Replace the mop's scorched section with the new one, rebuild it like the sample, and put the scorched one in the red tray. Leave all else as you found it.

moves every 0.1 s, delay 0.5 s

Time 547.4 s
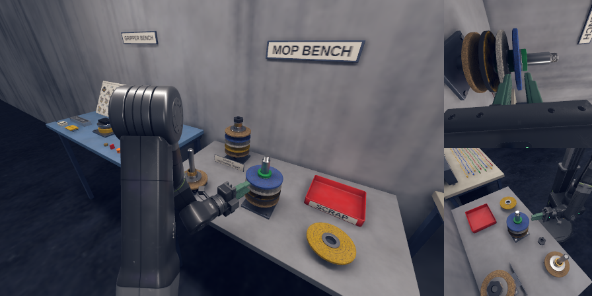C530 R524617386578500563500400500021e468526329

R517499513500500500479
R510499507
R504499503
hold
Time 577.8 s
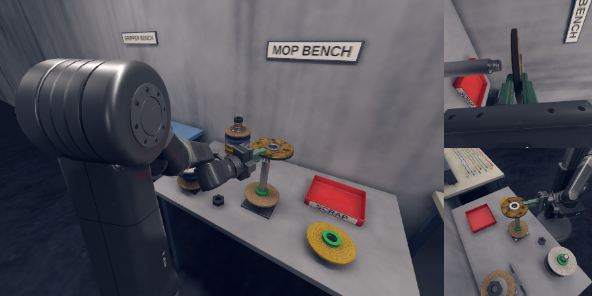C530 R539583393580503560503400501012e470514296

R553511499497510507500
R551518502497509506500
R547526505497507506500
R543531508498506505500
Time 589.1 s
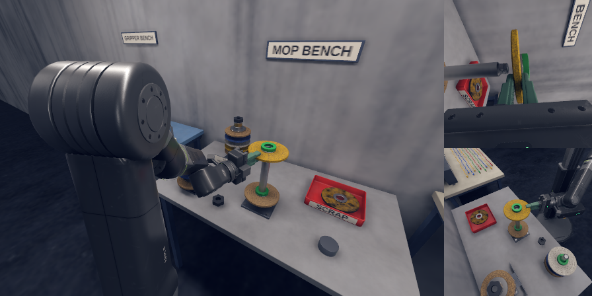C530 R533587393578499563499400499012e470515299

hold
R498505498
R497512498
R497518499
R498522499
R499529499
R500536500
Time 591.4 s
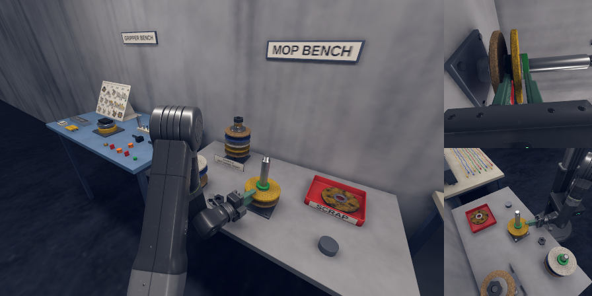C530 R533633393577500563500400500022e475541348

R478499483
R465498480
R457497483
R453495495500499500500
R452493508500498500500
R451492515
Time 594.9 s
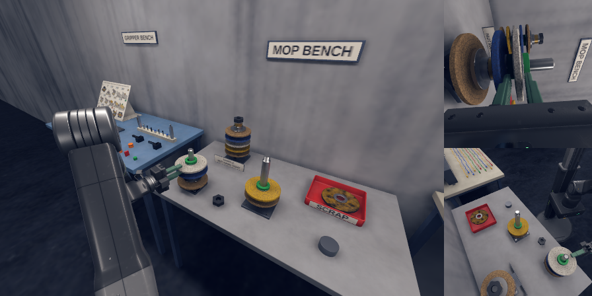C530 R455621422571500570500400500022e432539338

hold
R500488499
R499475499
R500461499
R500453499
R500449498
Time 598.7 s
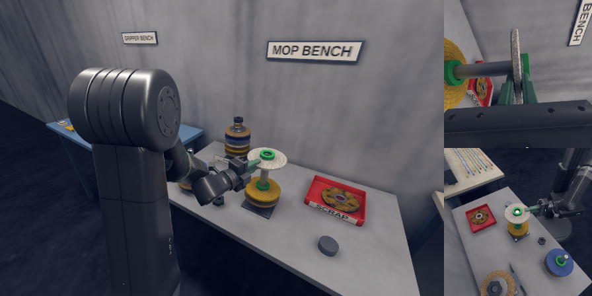C530 R534599394578499563500400499012e472519313

R500522499
R500512499500500500510
R500506499500500500509
R500502500
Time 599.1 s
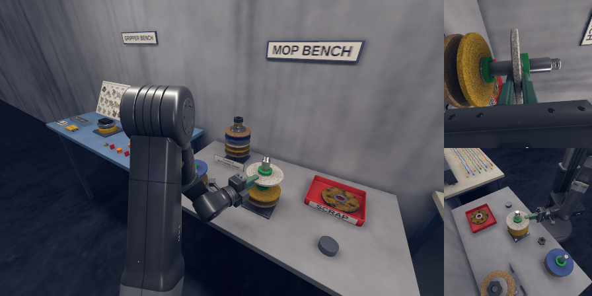C530 R534616393578500563500400500012e473526327

hold
R500500499
hold
hold
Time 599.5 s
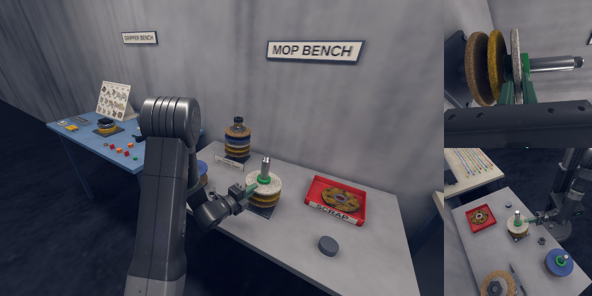C530 R534625393578500563500400500012e475533339

hold
hold
R490499491
R478499483
R465499480
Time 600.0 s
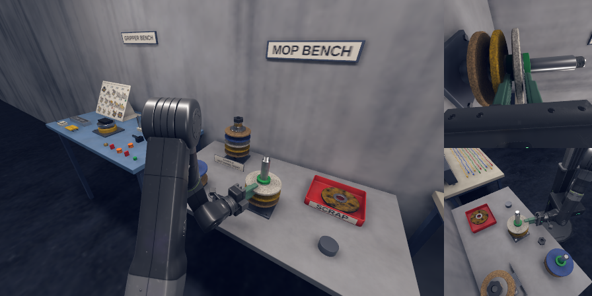C530 R534625393578500563500400500021e475534340

R457500483
R453501495500499500500
R451502508500498500500
R450502515
R450502516500498500500
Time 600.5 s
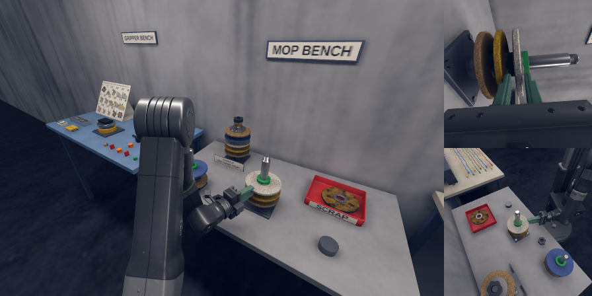C530 R525625388578500563500400500021e469533339

R450502516
R450502516500498500500
R450502517500497500500
R451502516
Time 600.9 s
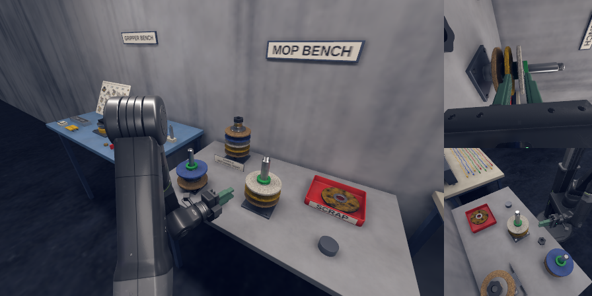C530 R507626389576500564500400500021e458533338

R451502516500498500500
R451502516500498500500
R451501516500498500500
R452501516500498500500
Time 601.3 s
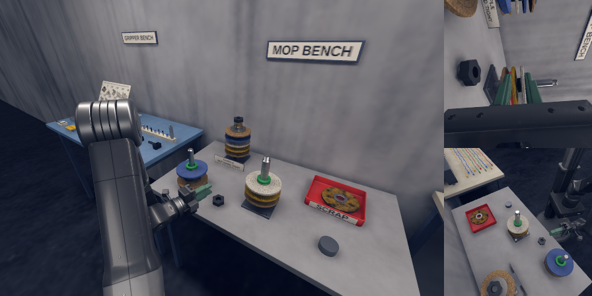C530 R482628397574500567500400500021e441535337

R457502515500498500500
R465502515501498500500
R482501516501498500500
R498499516
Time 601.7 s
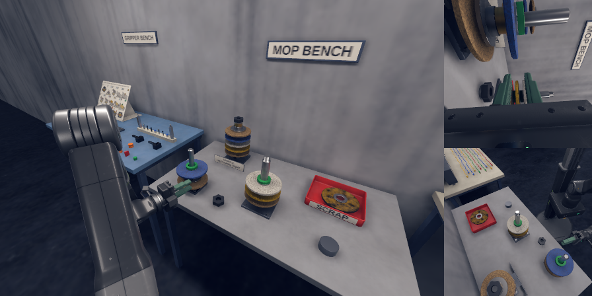C530 R464629403573500568500400500021e433538337

R504499510
hold
hold
R501499499
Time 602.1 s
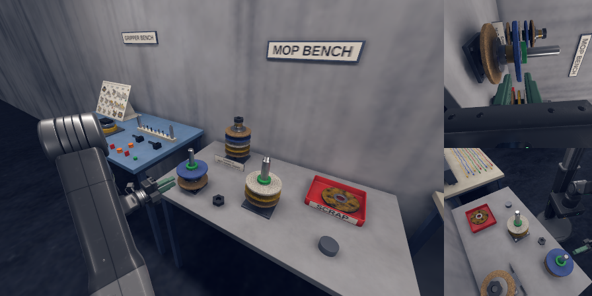C530 R446630411571499570500400500021e424543338

hold
hold
hold
hold
R501499499
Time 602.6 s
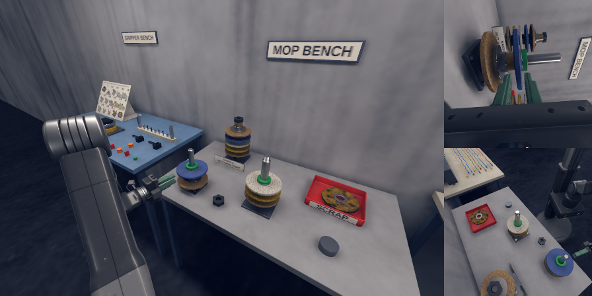C530 R447629414571499571500400500021e424544339

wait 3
R509500508
R517499516
R520499519
R516499515500500501479
R510499509
R504499504
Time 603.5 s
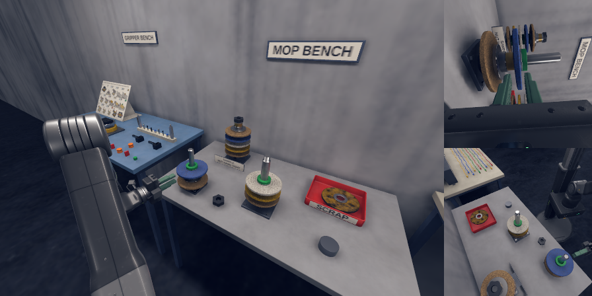C530 R447629415571499571500400500021e425543339

hold
hold
hold
hold
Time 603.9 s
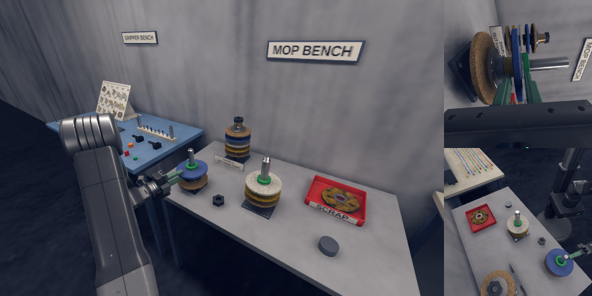C530 R455629422571500570500400500012e430544343

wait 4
R500488499
R500476498
R500462498
R500455499
R500451499501500499500
R501451499
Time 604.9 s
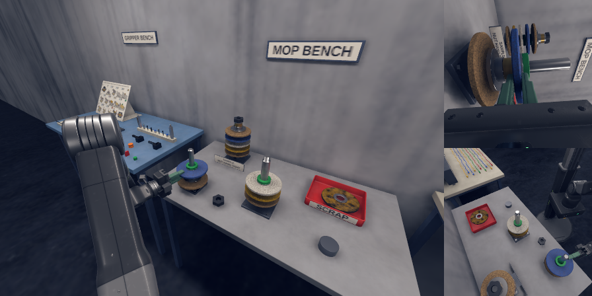C530 R455629423571500570500400500012e430543342

R502451499
R505454498
R516465493
R529477488500501499500
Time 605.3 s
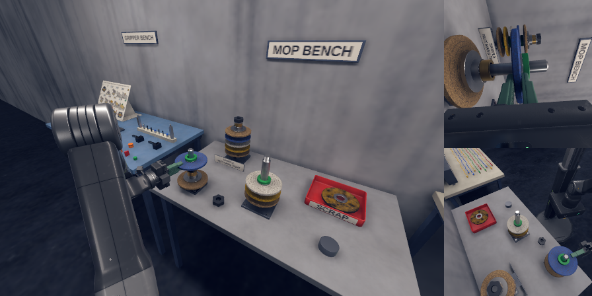C530 R455613422571501571501400500012e436533331

R541486484500502499500
R548492481
R551494480501502500500
R551494480501503500500
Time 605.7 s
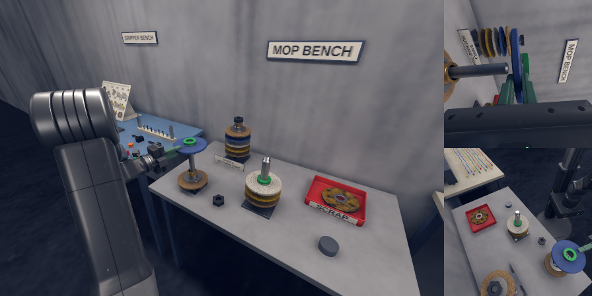C530 R456595422571500571500400500012e442526322

R550495480
R550495480501502499500
R550496480501503500500
R550497480500503500500
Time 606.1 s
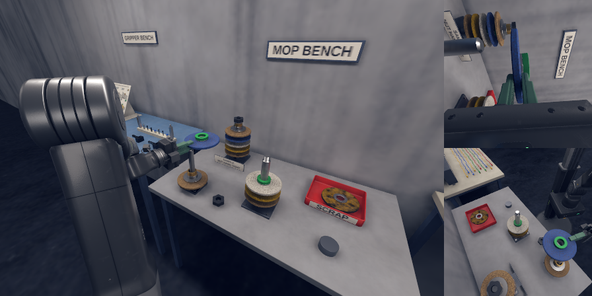C530 R475588415572500569500400500012e453519311

R550499480
R550501480500502500500
R548502481501503500500
R545502482501503499500
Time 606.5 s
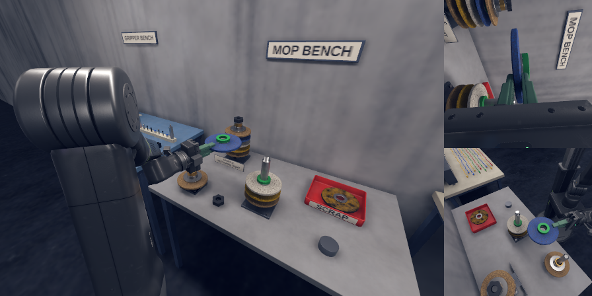C530 R495586408574499567500400500012e459516306

R535502485
R524500490
R512499495500501500500
hold
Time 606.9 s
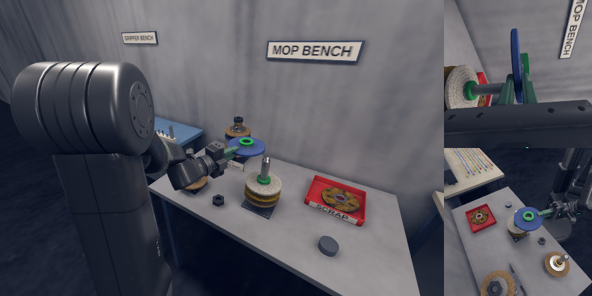C530 R519586399576500565500400500012e467515300

R499499499
R499499499
R499500499
R499507499
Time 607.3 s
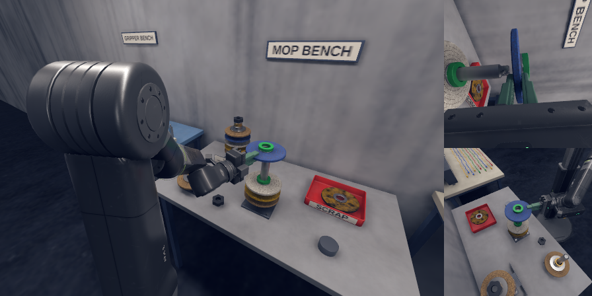C530 R532587394577500563500400500012e469515299

R499515499
R499522499
R499525499
R499533499
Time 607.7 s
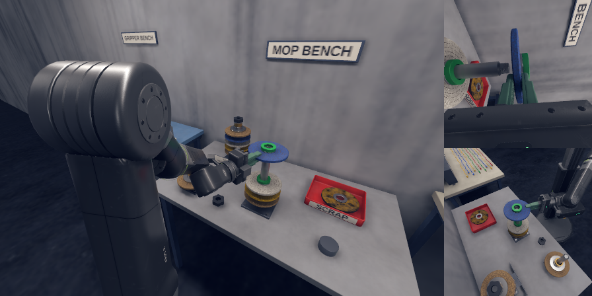C530 R534587393578500563500400500012e470515299

R500543499
R500540499
R500534499
R500523499
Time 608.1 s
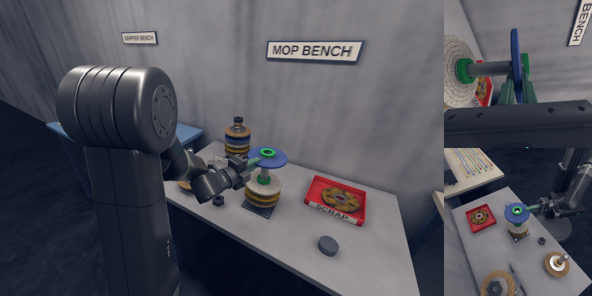C530 R533596393578499563499400499012e471517308

R500513499500500500510
R500507499
R500503499
hold
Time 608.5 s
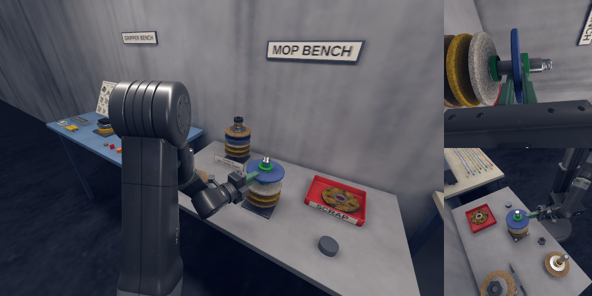C530 R533611393578500563500400500012e472523322

hold
hold
hold
hold
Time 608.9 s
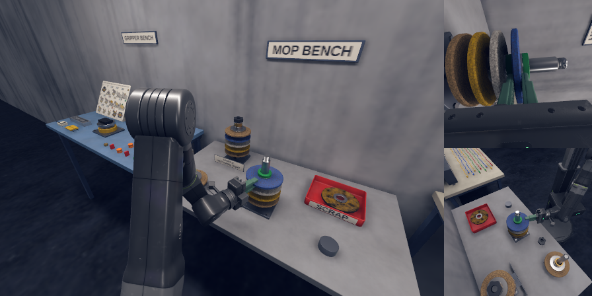C530 R533617393578500563500400500015e473528331

hold
hold
R498499499
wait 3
R489499491
R477500482500500500512
R465501479
R457504484
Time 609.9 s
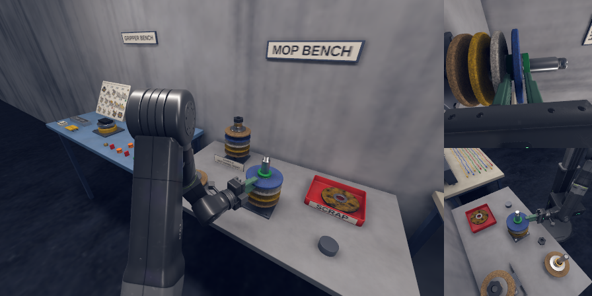C530 R533617393578500563500400500022e473528331

R452509496499499501500
R451513509499498501500
R451515516499498501500
R451515518499498501500
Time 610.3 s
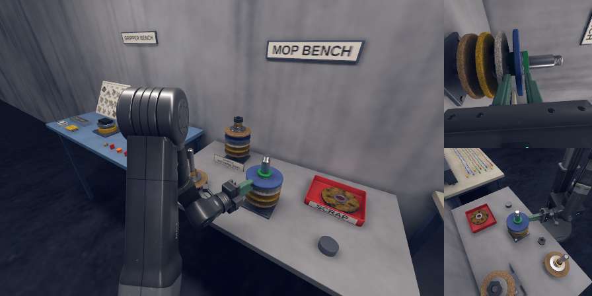C530 R526618388578500563500400500022e470527330

R451515517499498501500
R452515516499498501500
R452515516499498502500
R452515516499498502500
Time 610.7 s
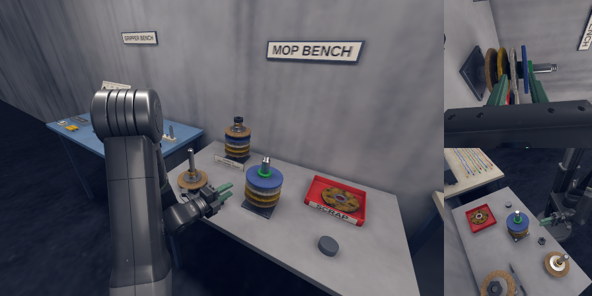C530 R503623389576502565501400501034e455529333

R452514516499498501500
R452514517499498501500
R452514516499497502500
R453514516
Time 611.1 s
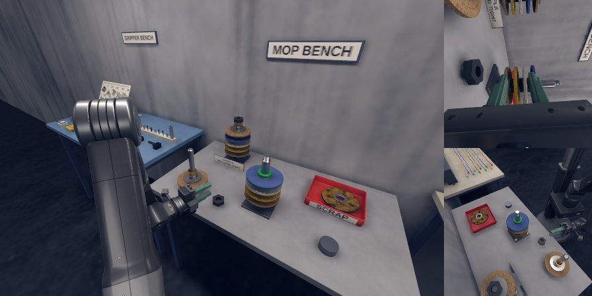C530 R485629396575504566503400503034e445534336

R457514516499498501500
R464513516499498501500
R481509516499498501500
R498505516
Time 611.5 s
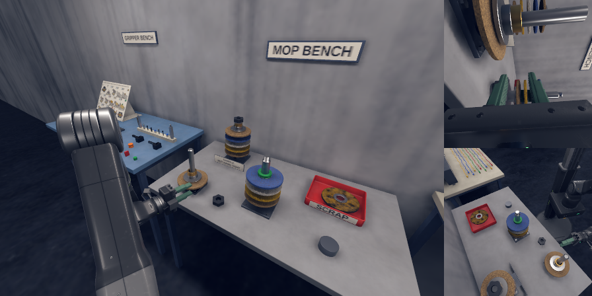C530 R461636404572507569505400505034e429542339

R504502510
hold
R501499500
hold
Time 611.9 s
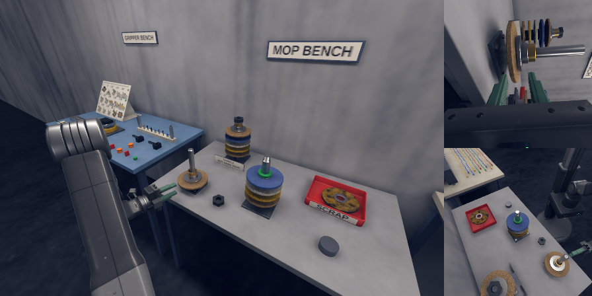C530 R446641411571508570506400506034e422547341

hold
R500499499
R504499503
R512500511
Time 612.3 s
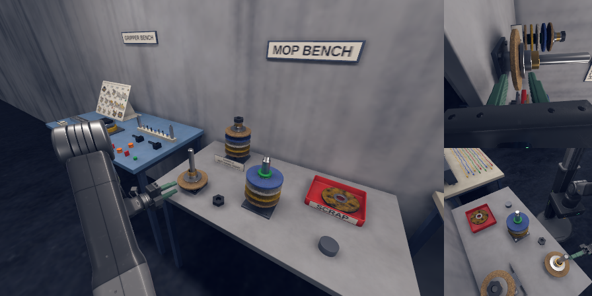C530 R447642414570509570506400507034e422549343

R517501516
R517501516
R512501511500500500467
R506500505
R502499502
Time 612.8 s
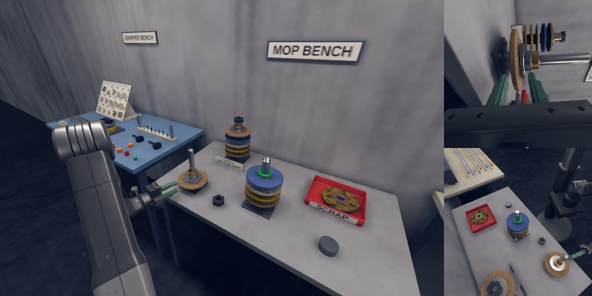C530 R448642416570509570506400506034e424549345

R501499500
hold
hold
hold
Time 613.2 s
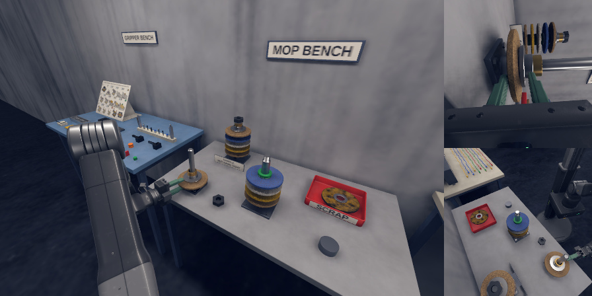C530 R454643422571509570506400506034e427550347

hold
R501490499501500499500
R501481499502500498500
R500473499506500495500
R500470499508500492500
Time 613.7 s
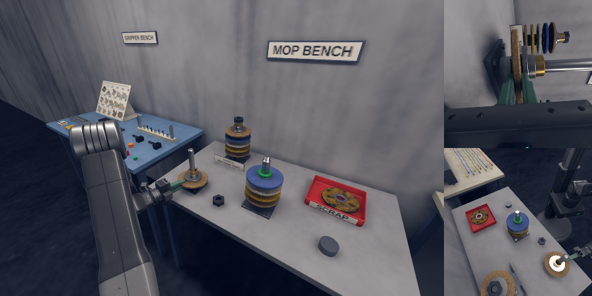C530 R455643422571509570506400506012e427550348

R499464499506500494500
R500457499504500497500
R500452498503500498500
R500450499
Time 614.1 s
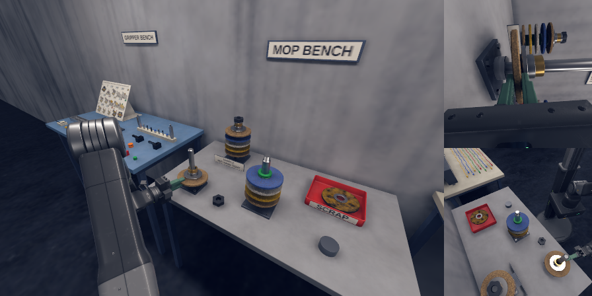C530 R455637422571506571504400504012e428547345

R500448500
R501449499
R502450498
R505452497
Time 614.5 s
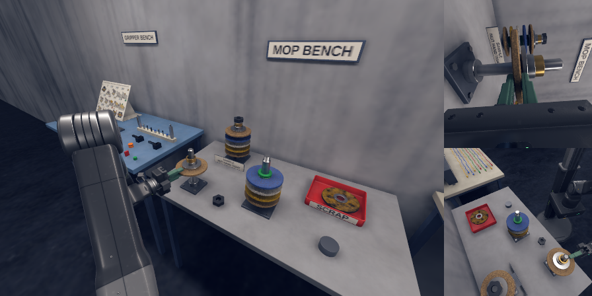C530 R455623422571500571500400500012e431542340

R516462494502501498500
R529475489
R540485484502502499500
R548490481
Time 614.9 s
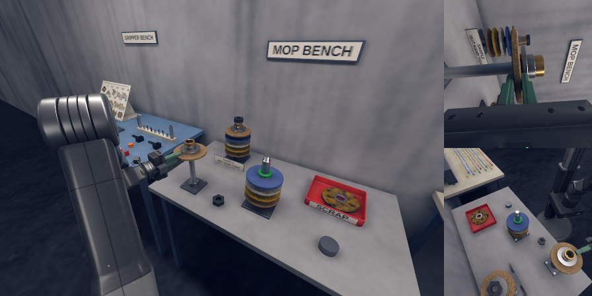C530 R455600422571500571500400500012e440528325

R551493480502502498500
R551493480502503498500
R550493480
R550493480502502498500
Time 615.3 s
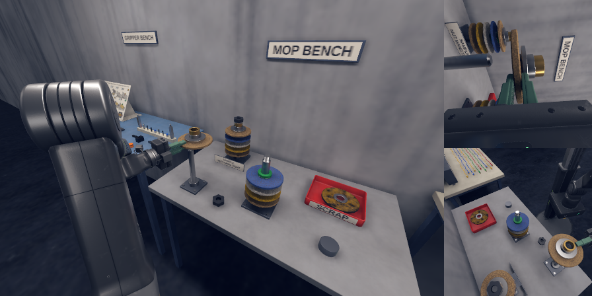C530 R466589418572500570500400500012e448521315

R550495479501503498500
R551496480501503499500
R551497480502503499500
R550499479
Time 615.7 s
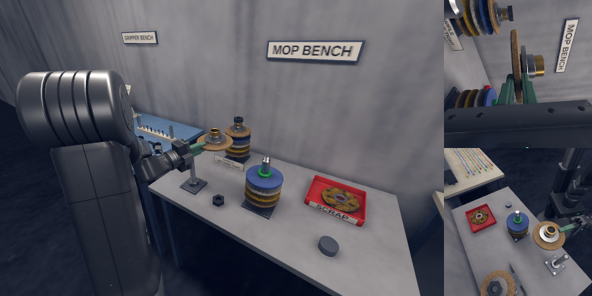C530 R489587410573499568500400499012e457517307

R548500480502502498500
R545500482502503498500
R536500485
R525499489
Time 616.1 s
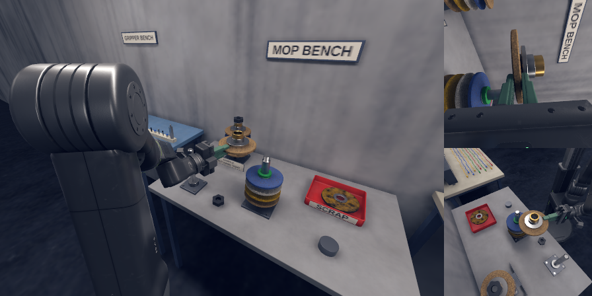C530 R511586402576500565500400500012e464515301

R512498494
hold
hold
hold
